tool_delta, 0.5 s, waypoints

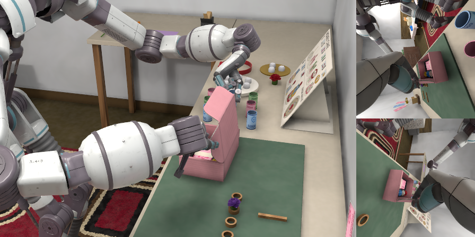R 85 725 1113, 67 58 46, -57 0 82, 0, tips 21 49 152, 25 66 154, 9 55 79. L 182 723 1389, 24 57 -78, 96 0 30, 0, tips 21 -51 152, 25 -68 154, 9 -55 80. Base. Camera 900, -1 50 87, 100 2 0

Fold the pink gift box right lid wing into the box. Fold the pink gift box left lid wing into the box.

R505521498535500524501t506531486i506469485m500501500 L505480498465500475500t504469486i506530485m500500500 B500500500
